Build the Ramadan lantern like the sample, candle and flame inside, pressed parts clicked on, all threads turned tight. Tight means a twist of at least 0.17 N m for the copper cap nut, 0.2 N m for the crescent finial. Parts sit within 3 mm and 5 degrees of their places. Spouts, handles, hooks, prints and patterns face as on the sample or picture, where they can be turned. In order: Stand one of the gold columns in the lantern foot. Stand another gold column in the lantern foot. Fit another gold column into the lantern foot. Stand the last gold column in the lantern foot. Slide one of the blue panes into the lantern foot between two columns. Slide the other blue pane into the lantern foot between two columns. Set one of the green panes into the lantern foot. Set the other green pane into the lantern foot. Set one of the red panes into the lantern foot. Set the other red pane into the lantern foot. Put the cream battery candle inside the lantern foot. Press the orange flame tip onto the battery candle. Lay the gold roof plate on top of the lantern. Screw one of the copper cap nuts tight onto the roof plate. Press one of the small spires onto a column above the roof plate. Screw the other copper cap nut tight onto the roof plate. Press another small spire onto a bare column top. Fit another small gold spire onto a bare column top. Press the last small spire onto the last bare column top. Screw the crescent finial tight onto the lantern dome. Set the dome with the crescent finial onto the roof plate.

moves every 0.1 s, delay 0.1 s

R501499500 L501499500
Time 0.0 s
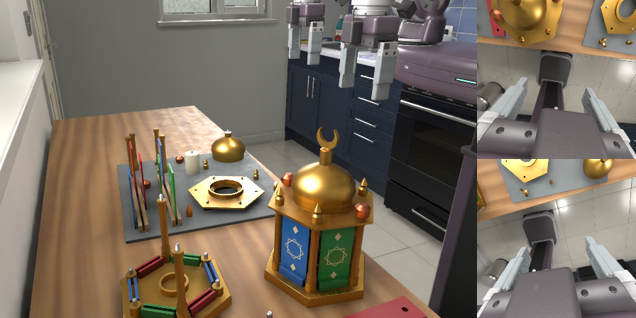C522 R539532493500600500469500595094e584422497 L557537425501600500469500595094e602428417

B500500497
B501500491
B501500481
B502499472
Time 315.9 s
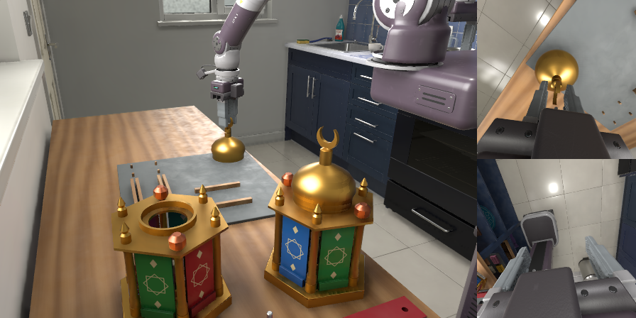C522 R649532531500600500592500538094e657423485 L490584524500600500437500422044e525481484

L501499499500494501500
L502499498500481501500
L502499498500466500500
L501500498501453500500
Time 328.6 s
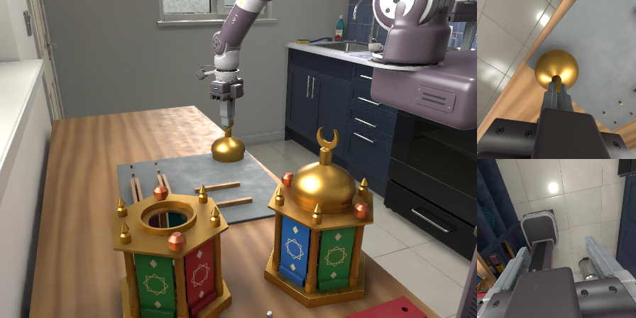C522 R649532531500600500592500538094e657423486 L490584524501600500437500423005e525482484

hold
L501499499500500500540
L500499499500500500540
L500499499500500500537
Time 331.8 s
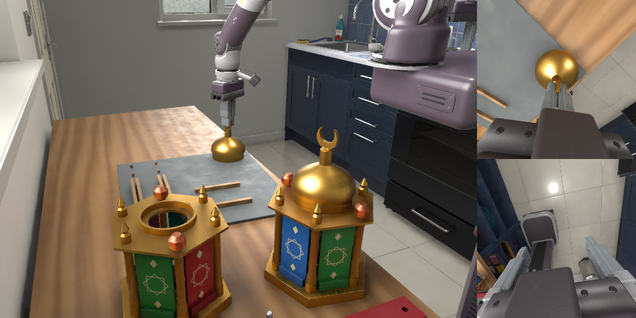C522 R649532531500600500592500538094e657423485 L491584523500600500563500578006e525481484

hold
L501499499500502500500
L501501499500512500500
L501503499500526500500
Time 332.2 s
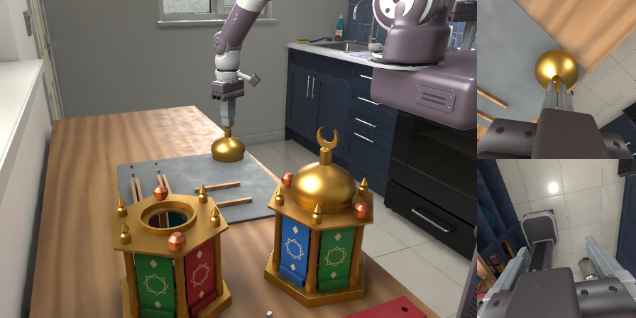C522 R649532531500600500592500538094e657423485 L491584523500600500566500576005e525481484

L501504499500541500500
L501504500500553500500
L501504500499558500500
L501504500499559500500
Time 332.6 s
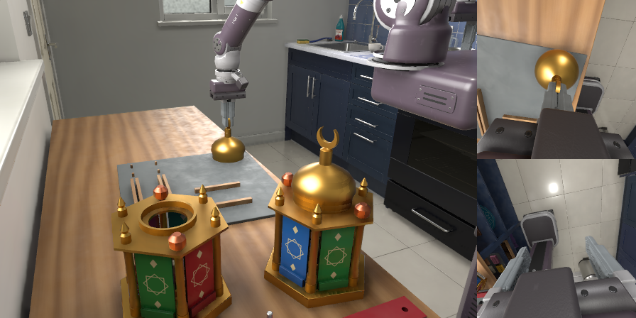C522 R649532531500600500592500538094e657423486 L490584523500600500598500521005e525482484

L501504499500560500500
L502504499500561501500
L502504498499559501500
L502504498499557501500
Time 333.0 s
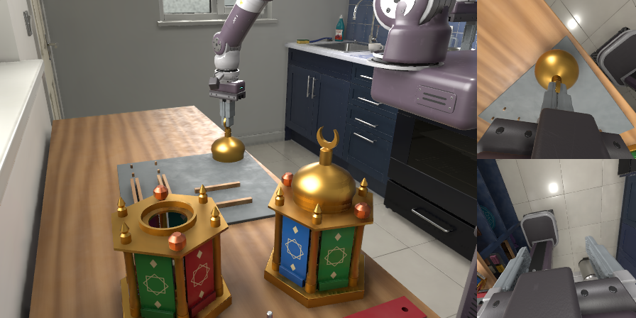C522 R649532531500600500592500538094e657423486 L490584524500600500578500438005e525482484

L502504497499546501500
L502504497499531501500
L502504497499522500500
L501505498499520500500
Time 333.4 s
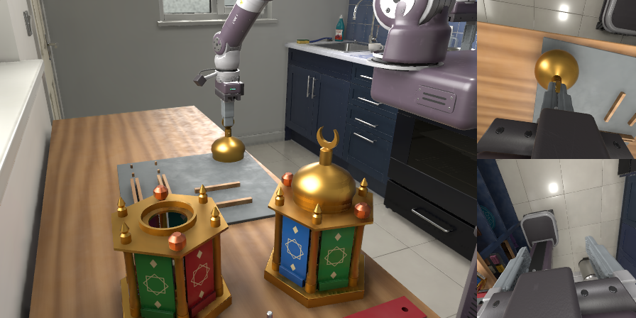C522 R649532531500600500592500538094e657423486 L490584524500600500530500405005e525482484

L502504497500520500500
L502504497500522501500
L502504497499535501500
L502505498499548501500
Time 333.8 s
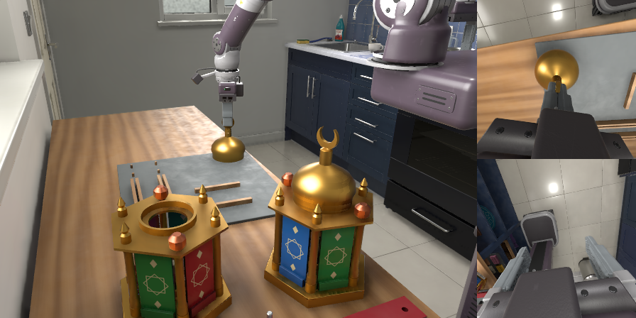C522 R649532531500600500592500538094e657423486 L490584524500600500497500400005e525482484

L502505497499548501500
L502505497500538501500
L501505497500522500500
hold
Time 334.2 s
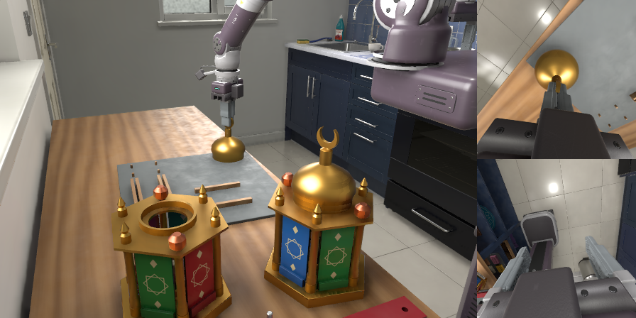C522 R649532531500600500592500538094e657423486 L490584524500600500440500420005e525482484

hold
hold
L500499499500500500500
hold
hold
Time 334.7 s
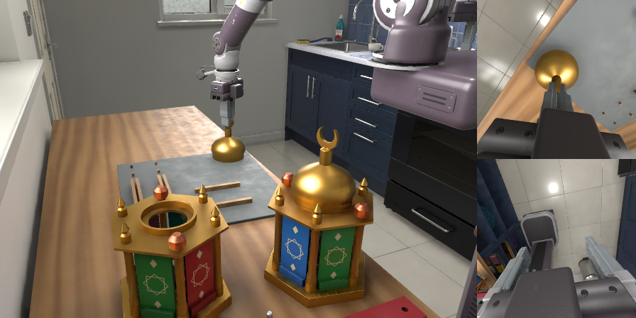C522 R649532531500600500592500538094e657423486 L490584524501600500438500422005e525482484

hold
L501499499501500501540
L501499499501500500540
L501499499500500500521
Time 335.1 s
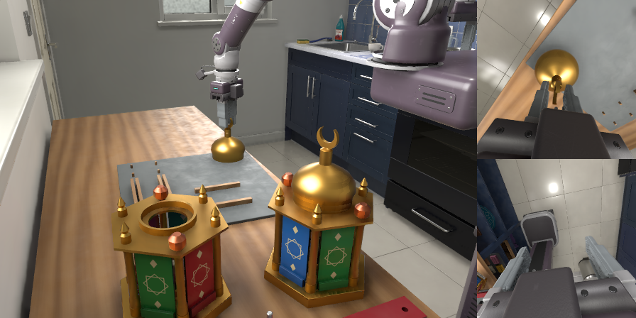C522 R649532531500600500592500538094e657423485 L490584524500600500438501422042e525482484

hold
hold
L501499499500492501500
L502499498500479501500
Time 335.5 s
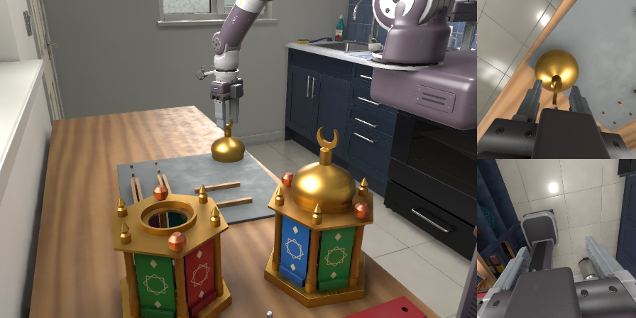C522 R649532531500600500592500538094e657423485 L490584524500600500439500421047e525482484

L502500498500463500500
L501500498500450500500
L500499499500443500500
L501499499501441500500
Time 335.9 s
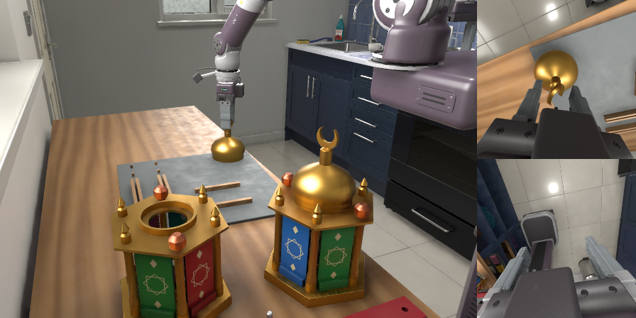C522 R649532531500600500592500538094e657423485 L491584523500600500495500400047e525481484

L501499499501442500500
L501499499500441500500
L501499499500440500500
L501499499500441500500
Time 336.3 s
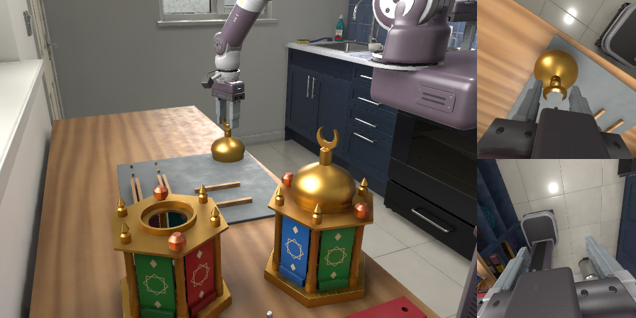C522 R649532531500600500592500538094e657423485 L491584523500600500566500425047e525481484

L500499499501442500500
L500499499501442500500
L501499499501440500500
L501499499500440499500
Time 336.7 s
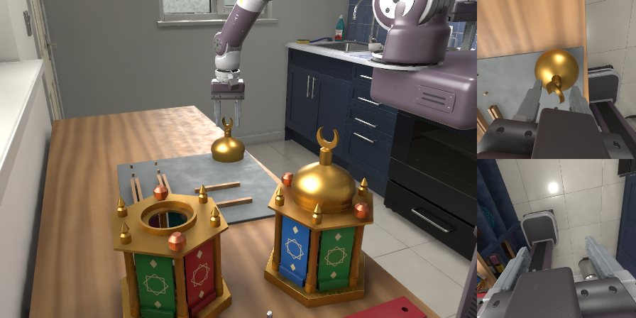C522 R649532531500600500592500538094e657423485 L490584523499600500600501502047e525481484

L501499499500448499500
L500499500500458500500
L501499500500474500500
L501499499501489500500
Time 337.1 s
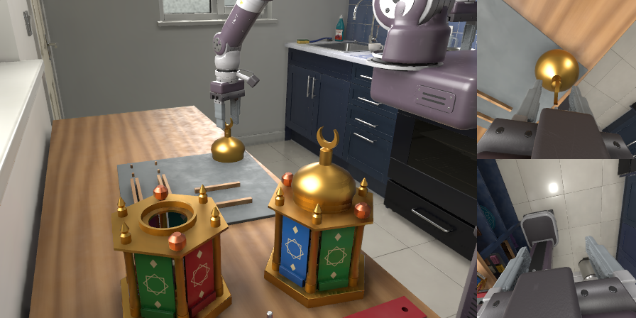C522 R649532531500600500592500538094e657423485 L490584524500600500566500575047e525482484

hold
hold
L501499499500500500460
L501499499500500500460
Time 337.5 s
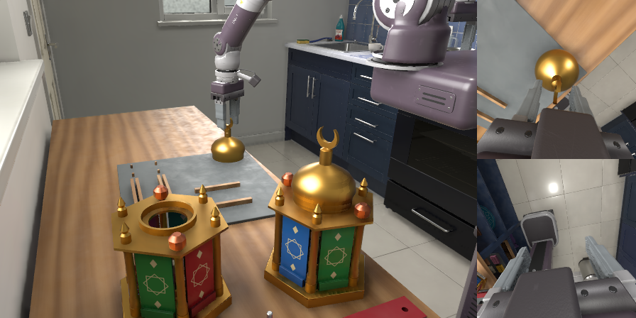C522 R649532531500600500592500538094e657423485 L491584523500600500563500578047e525481484

L501499500500500500460
L501499500500500500489
hold
L500500499500509500500
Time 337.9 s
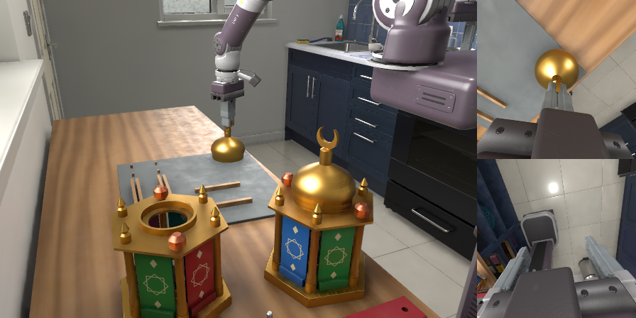C522 R649532531500600500592500538094e657423486 L491584524500600500562500578005e525481484

L500503499500522500500
L501504499500537500500
L501504499500550500500
L501504499499557500500
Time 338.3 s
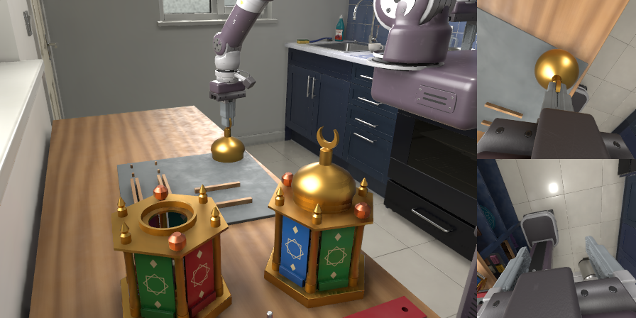C522 R649532531500600500592500538094e657423486 L490584523500600500588500548005e525482484

L501504499499560500500
L502504498499560501500
L500499499500480500500
hold
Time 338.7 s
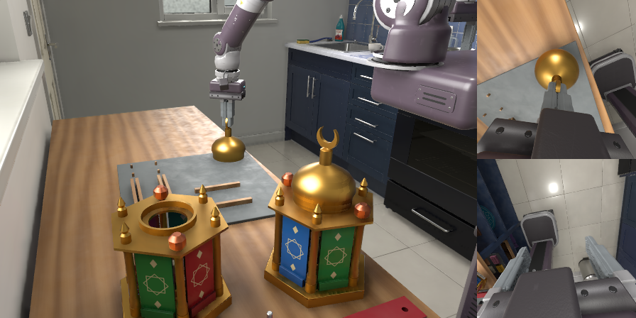C522 R649532531500600500592500538094e657423486 L491584524500600500597500476005e525482484

L499499499500479500500
hold
hold
L501507499
L501514499500501500500
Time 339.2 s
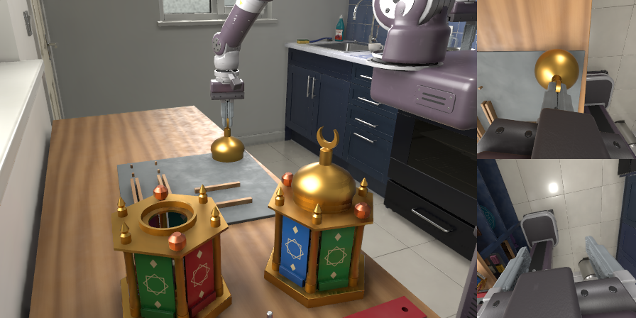C522 R649532531500600500592500538094e657423485 L490584524500600500599500513005e525482484

L501516499500504500500
L501516499500509500500
L501516499500512500500
L501516499500511500500
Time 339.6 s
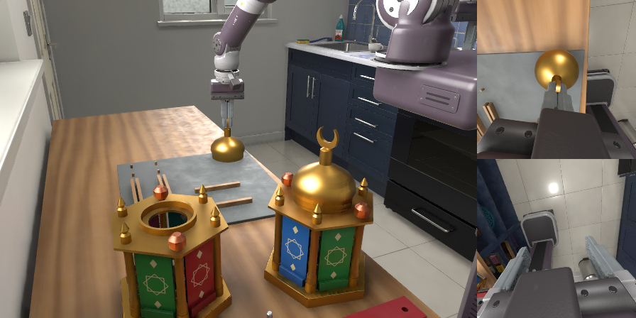C522 R650532530500600501592500538094e657423486 L490584524500600501600500508005e524484484

L498502501500498500500
hold
hold
L501502498500500500500
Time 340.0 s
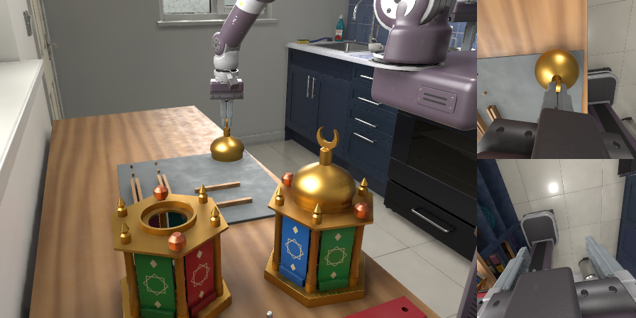C522 R649532531500600500592500538094e657423486 L489584525500600500600500506005e525483484

hold
L501499499
hold
hold
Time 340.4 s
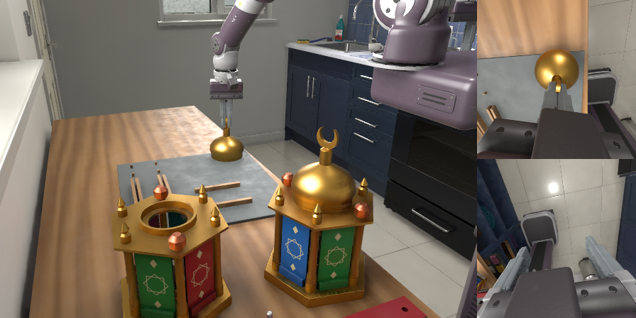C522 R649532531500600500592500538094e657423486 L489584525500600500600500506005e525483484

hold
R501500499 L501499499500500500529
hold
hold
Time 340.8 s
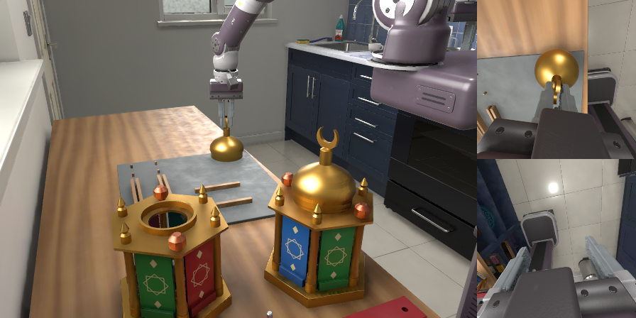C522 R649532531500600500592500538094e657423486 L489584525500600500600500506030e525483484

hold
hold
L500503498
L501509498
L501514499
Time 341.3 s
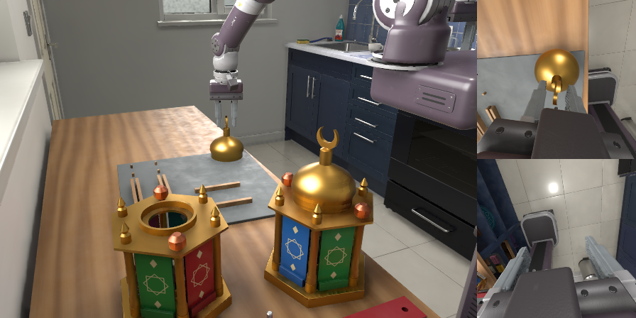C522 R649532531500600500592500538094e657423486 L489586524500600500600500506034e524483484

L501516499
L501514499
L500509499
L500504500
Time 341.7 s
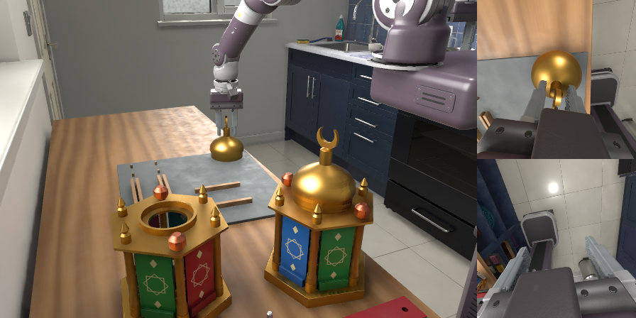C522 R649532531500600500592500538094e657423486 L490592524500600500600500506034e524489485

hold
L501499499
hold
L501499499500500500466
hold
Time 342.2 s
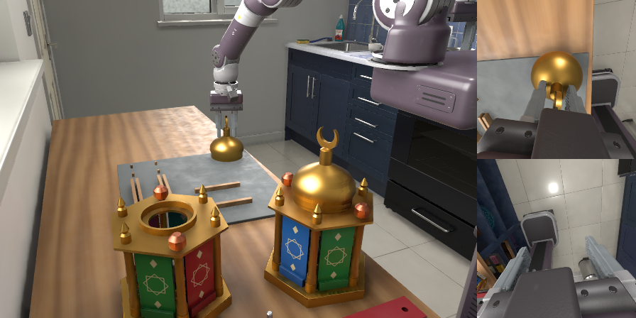C522 R649532531500600500592500538094e657423486 L489593524500600500600500506034e524490485

hold
hold
L501498499
L501494498
L500489495
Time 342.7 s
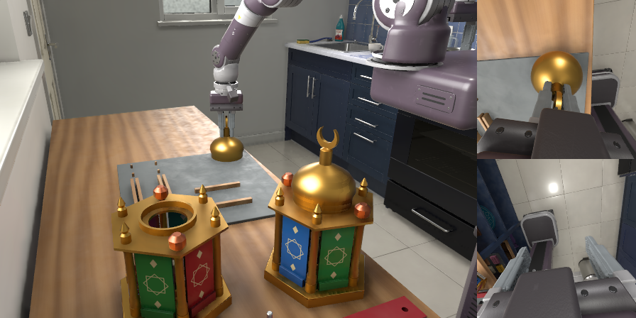C522 R649532531500600500592500538094e657423486 L490593524500600500600500506019e524490485

L498483486500499500500
L498478475
L497473465500498500500
L495469457500497500500
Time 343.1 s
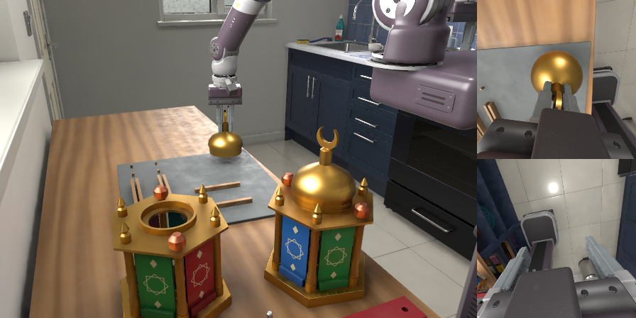C522 R649532531500600500592500538094e657423486 L489587519500600501600500507019e523481482

L495467454
L495467454499498500500
L495466454499497500500
L495467454499497500500
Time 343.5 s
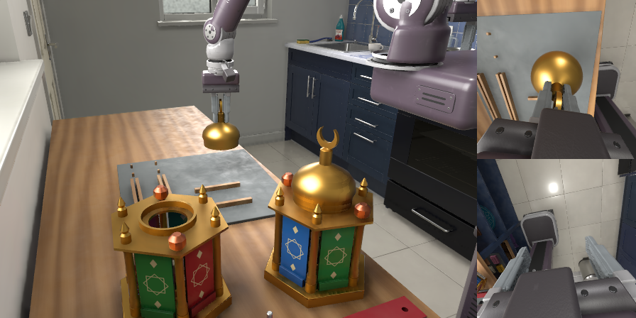C522 R649532531500600500592500538094e657423486 L487572498500600501599500511019e522464470

L495467453499498500500
L495467453499498500500
L495466453499497499500
L495467454499497500500
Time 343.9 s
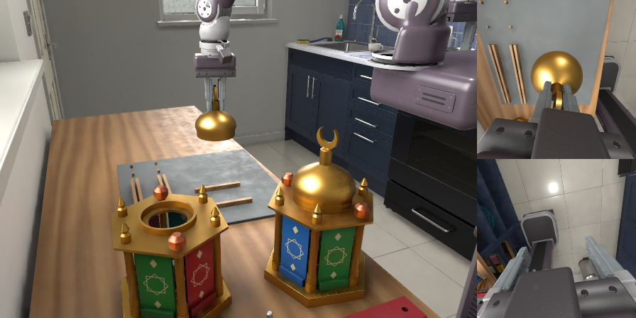C522 R649532531500600500592500538094e657423486 L485559478500600501599500515019e524450457

L495467453499498500500
L495468452499498500500
L495472451499497500500
L494476449499497500500
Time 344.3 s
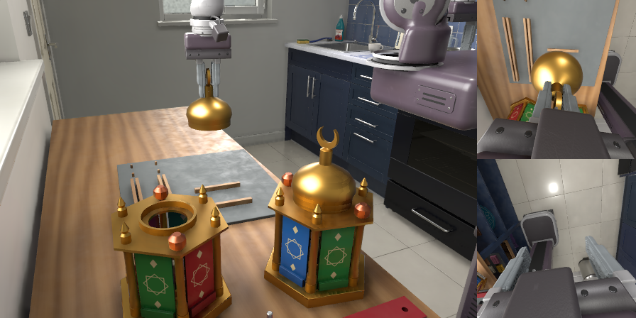C522 R649532531500600500592500538094e657423486 L483546458500600501598500518019e528440444

L494481447499497500500
L494486445
L494492444499498500500
L494496443499497500500
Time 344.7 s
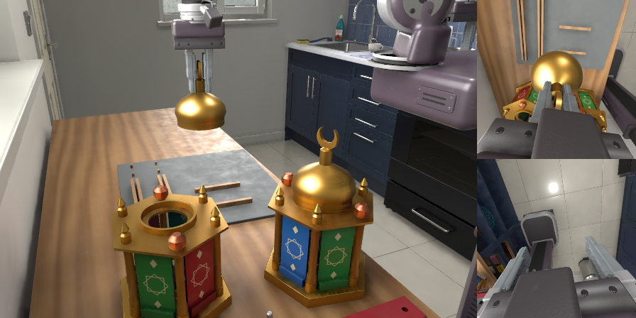C522 R649532531500600500592500538094e657423486 L480539436500600501598500522019e531435432

L494498443499497500500
L494499443499497500500
L494499444
L494499444499498500500
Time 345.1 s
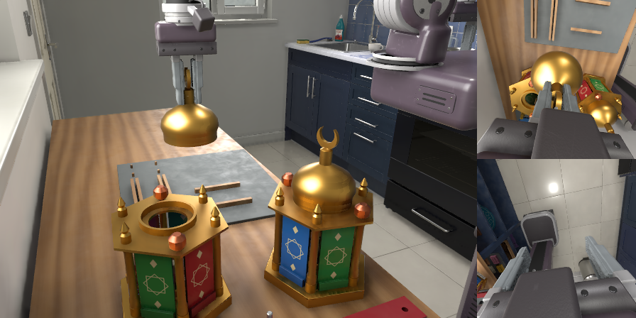C522 R649532531500600500592500538094e657423486 L478539415500600501597500526019e530436421

L494498443499497500500
L494499444499497501500
L494504445499497501500
L495511449499497500500
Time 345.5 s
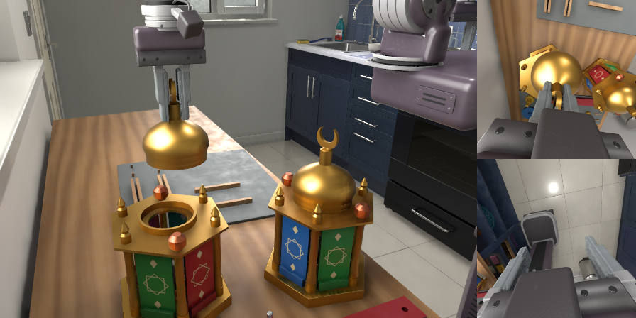C522 R649532531500600500592500538094e657423486 L475539389500600501596500530019e527439410

L497520464499498500500
L498526479499498501500
L500522491
L501513497499499500500
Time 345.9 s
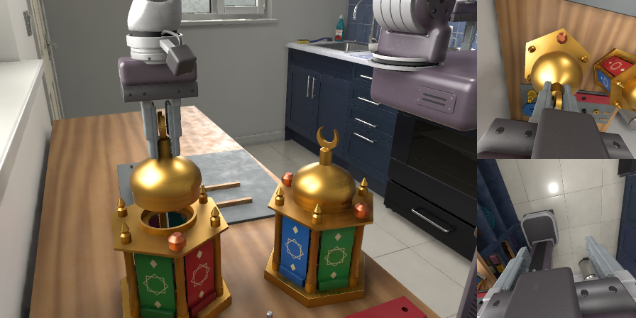C522 R649532530500600500592500538094e657423486 L474549375500600500595500533019e522447401

L500505500
hold
L501499500
hold
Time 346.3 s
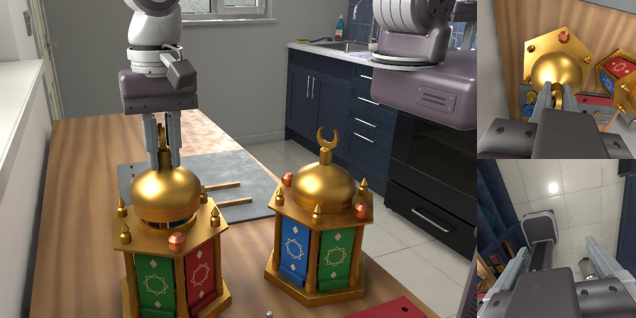C522 R649532531500600500592500538094e657423486 L474551375500600499594500533019e521449400

hold
hold
L501498501
L501498502
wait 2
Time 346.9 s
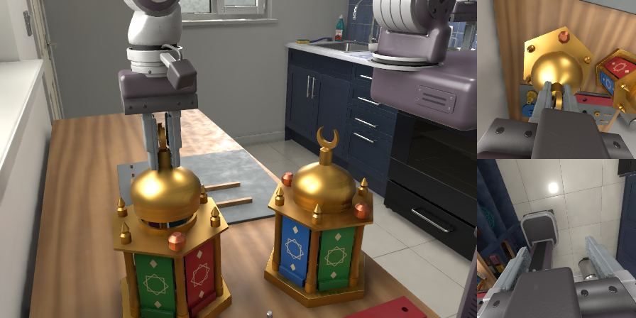C522 R649532531500600500592499538094e657423486 L474551375500600499594500533019e521449400

hold
L501503500
L501508500
L501508500
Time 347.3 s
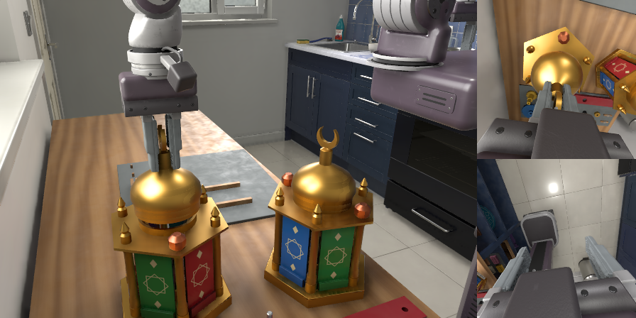C522 R649532531500600500592500538094e657423486 L474553375500600500594500533019e521450400

L501505500
L501506500
L501508500
L501505500
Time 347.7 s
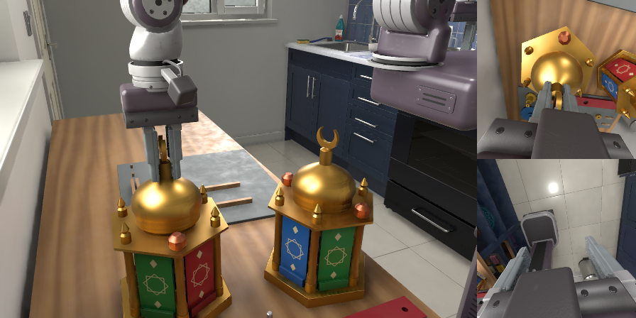C522 R649532531500600500592500538094e657423486 L474556375500600500594500533019e519452399

hold
L502500501500500500500
hold
L501500500500500500510
L501500500500500500506
